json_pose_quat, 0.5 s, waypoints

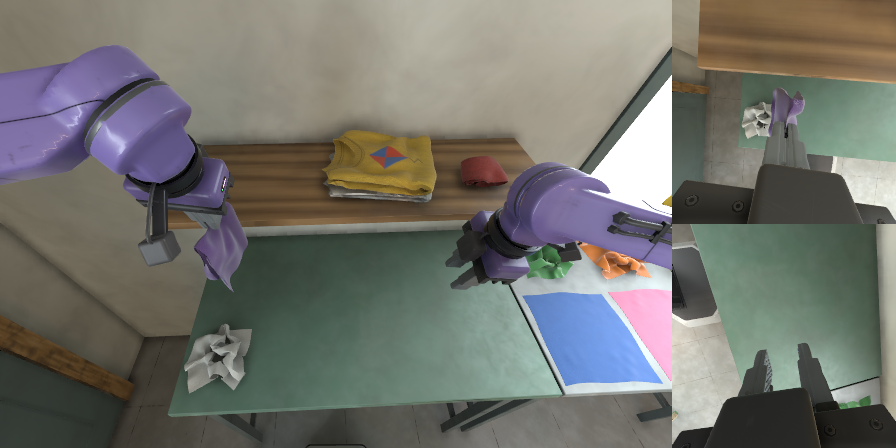R 405 -212 322, 17 17 -97, 98 2 18, 30. L 419 181 447, 35 8 -93, -5 -99 -10, 2. Base. Head 0 48. Camera 129 0 754, 67 0 -74, 0 -100 0
{"right": {"position": [0.405, -0.212, 0.322], "rotation": [0.002, 0.689, 0.714, 0.121], "gripper": 0.030}, "left": {"position": [0.419, 0.181, 0.447], "rotation": [0.047, -0.982, 0.034, -0.177], "gripper": 0.002}, "base": [0.000, 0.000, 0.000], "head": [0.000, 0.837]}

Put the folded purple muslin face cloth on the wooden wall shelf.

{"right": {"position": [0.405, -0.212, 0.323]}, "left": {"position": [0.452, 0.182, 0.495], "rotation": [0.043, -0.982, -0.044, -0.179], "gripper": 0.000}}
